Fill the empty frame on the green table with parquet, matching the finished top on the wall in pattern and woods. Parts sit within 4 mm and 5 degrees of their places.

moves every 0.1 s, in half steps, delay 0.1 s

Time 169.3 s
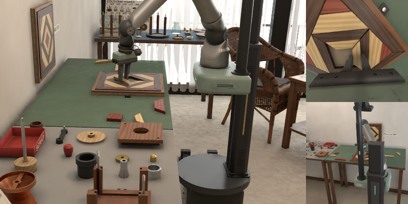C519 R473635706493600506430500429024e543521731

R498510500487500489500
R498506500491500493500
R498502500496500496510
R500502500500500498506
hold
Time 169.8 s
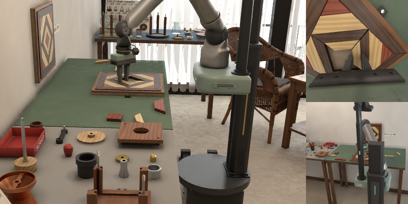C519 R473637706500600500430500429030e538522734

hold
hold
hold
R500482500
R500466500
R500460500
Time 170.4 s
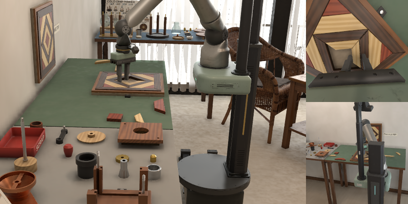C519 R473633706500600500430500429030e540520735

R500464500
R500476500
hold
hold
hold
B500502500
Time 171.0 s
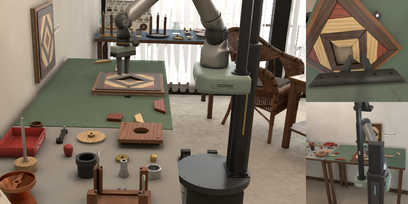C519 R473628706500600500430500429030e542519736

B500510500
B500524500
B500538500
B500549501
B500552501
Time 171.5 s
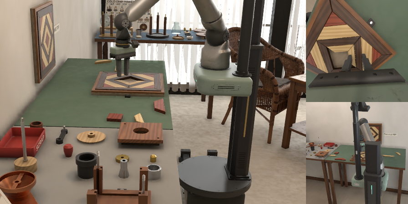C519 R473628691500600500430500429030e542519721

B500549500
B500540500
B500525500
B500509500
hold
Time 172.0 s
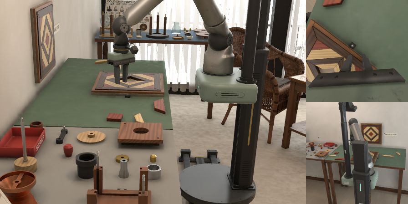C519 R473628672500600500430500429030e542519703

hold
hold
hold
R500500498500500500505
R505500486500504500500
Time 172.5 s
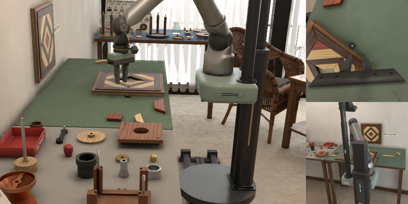C519 R473628673500600500430500429035e542519703

R511500469500508500500
R517500443500512500500
R523500422500518500500
R531502402500524500500
R536502389500528500500
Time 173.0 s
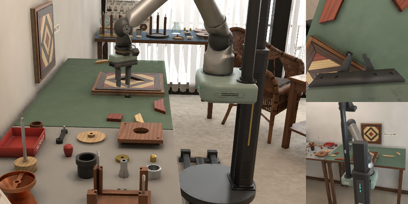C519 R479628655500600500420500440035e545522695

R536502381500530500500
R536504381500530500500
R536510383500530500500
R536516385498530500500
R533520394498528500500
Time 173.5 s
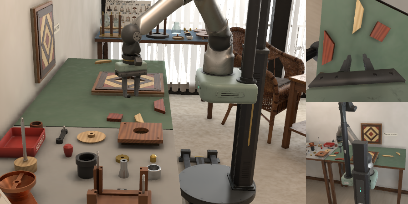C519 R488630626500600500407500463035e550535678

R528520406500524500500
R522518428500518502500
R514514451498512502500
R508508473498506500500
R503504488
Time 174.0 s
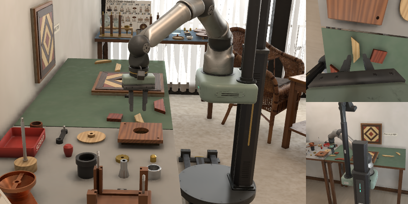C519 R494634605500600500402500480035e551547669

R500500496500502500500
hold
hold
hold
R500500500
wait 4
R500500502
hold
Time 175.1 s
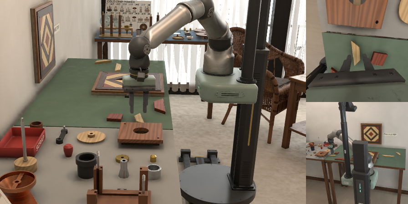C519 R494634604500600500402500481035e551547669

R500500502
hold
hold
R502512500
R504524500
R504528500
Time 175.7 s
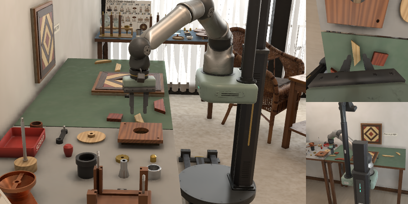C519 R495637605500600500402500481035e551548668

R502524500
R500516500
R498508500
hold
hold
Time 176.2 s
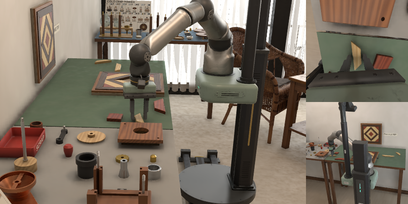C519 R495641605500600500402500481035e551550668

R500500500500500500465
hold
hold
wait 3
R500482500
R500462502
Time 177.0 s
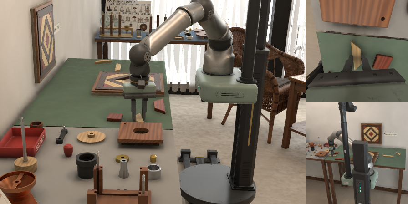C519 R495641605500600500402500481024e551549668

R499454510500496500500
R496460524500488500500
R492476547500476500500
R486490571500464500500
R482496593500450500500
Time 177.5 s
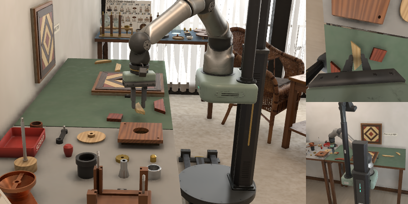C519 R493631615500600500407499464024e552538675

R481494607500442498500
R480496613500438498500
R478498615502438500500e487450561
R478500615502438500500e487456561
R480500613502438500500e482460565
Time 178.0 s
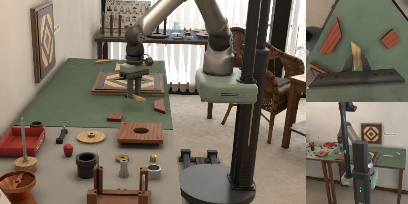C519 R487631646500600499442499418024e547523693

R478500615500436500500e480464567
R478500615500436498500
R478502615502438498500
R478502615502438500500
R478502613500438500500
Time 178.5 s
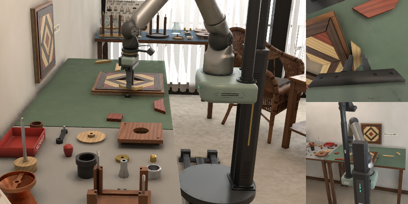C519 R481631678500600500499500400024e542514711

R480504613500438500500
R478506615500436500500
R478506613500438500500
R481506605502444500500
R484504591502450500500
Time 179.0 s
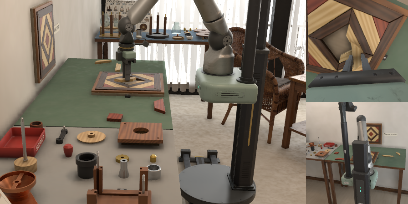C519 R476632709500600500554500416024e538511728

R488504567500462500500
R490504547500476500500
R494502526502486500500
R497500512500492500500
R499500506500498500500
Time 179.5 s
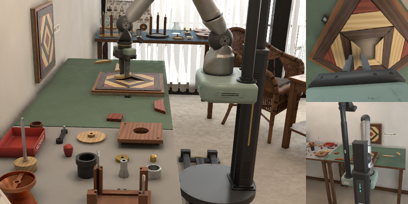C519 R473633720500600500571500430024e536511735

R500500502
hold
hold
hold
R500502500502500498500
R502506500507500493500
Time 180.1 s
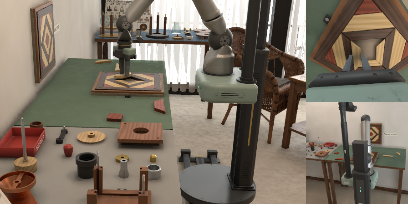C519 R474633721501600501572500430024e536511734

R502510498511500489500
R500510498511500489500
R494504495
R492504497500500500500
R494506497495500508500
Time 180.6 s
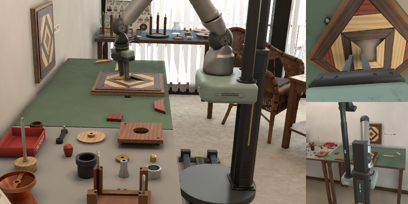C519 R473635720508599507571500430024e532514731

R498508500489500511500
R500506502487500511500
R500504502
R500504500498500502510
R500502500500500500506
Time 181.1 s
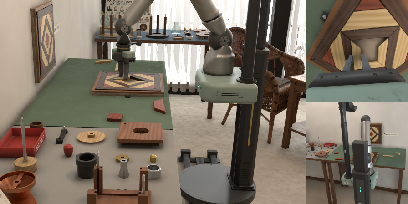C519 R472637720500600500572500430024e533513734

hold
hold
hold
hold
R500490500
R500478500500500500505
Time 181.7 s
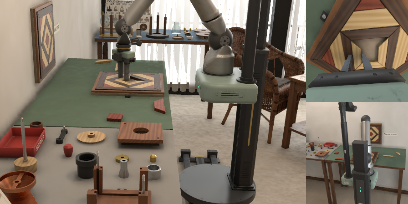C519 R473637720501600500572500430030e534512734

R497472510
R492476521
R482486545500502500500
R474494566500504500500
R467498585500506500500
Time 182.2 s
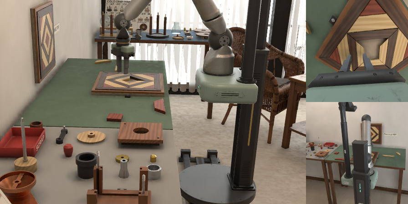C519 R469631730500600500570500429035e535511739

R461498599500506500500
R459498605500506500500
R459498605500508500500
R459500605500508500500
R459502605500506500500
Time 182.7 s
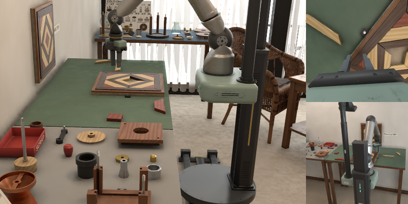C519 R458631758501600500566499425035e528516750

R459502605500506502500e471528536
R459504605502508502500e469530537
R461504605502506500500e466536545
R459506607500506500500
R459508605500506500500
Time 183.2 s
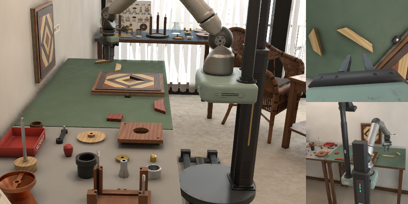C519 R447632788501600500561499421035e519525763

R459510603500506500500
R464510595500506502500
R469510584502506502500
R475508562
R482506543500502500500
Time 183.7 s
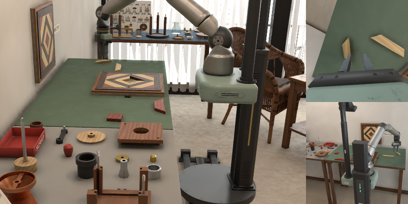C519 R437634811501600500557500418035e511539775

R492504525
R495502512
hold
hold
hold
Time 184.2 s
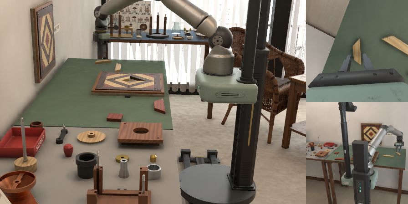C519 R436635815501600500556499417035e510542777

hold
hold
R502512502500502500500
R502524502500504500500
R502528502
R502524500
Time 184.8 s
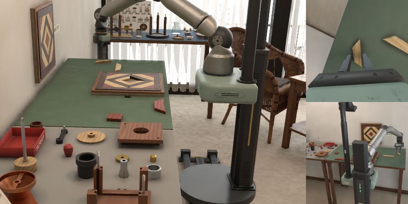C519 R436639816501600500555499416035e509543778

R500516500
R500508500
hold
hold
R500500500500500500465
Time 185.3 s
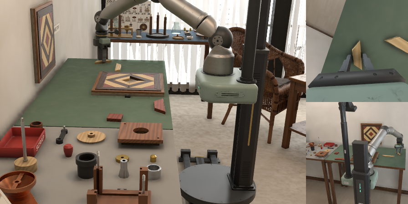C519 R436641816500600500555499416035e509544778

hold
hold
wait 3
R500482500
R500464498
R505456490500496500500
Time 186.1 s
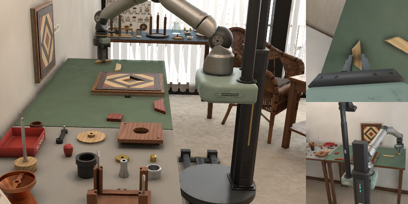C519 R436637815500600500555500416024e510542778

R512462477500490500500
R522474456500478500500
R534488435500466500500
R543496415500454500500
R553494402500446500500
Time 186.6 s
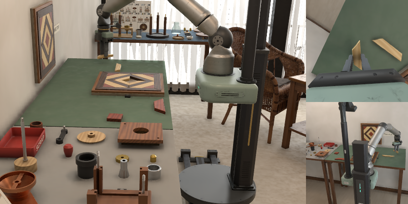C519 R442631804500600500571500430024e518529771

R555496396500444498500
R555498394500442498500
R555500394500442500500
R555500396500444500500
R555500396498444498500
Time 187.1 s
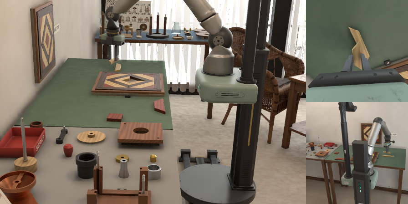C519 R459631772500600501598500483024e530516761

R555502396498442498500
R555502394500442500500
R553504394500444500500
R553506396500444500500e525482464
R553506398498444500500
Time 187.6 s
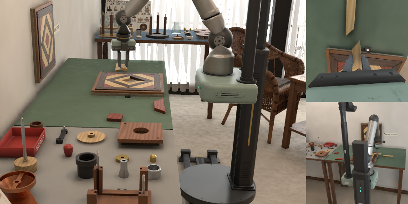C519 R474632743500600501593500537024e538509752

R550506406498448498500
R543506419500456498500
R534504437500466500500
R524502456500478500500
R514502475498488500500
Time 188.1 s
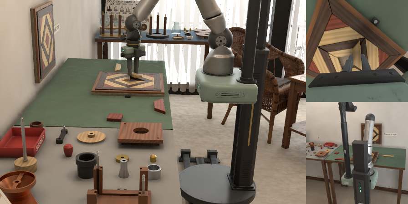C519 R485633723500600501572499569024e541507746

R505502486498494500500
R500500496500498500500
hold
hold
hold
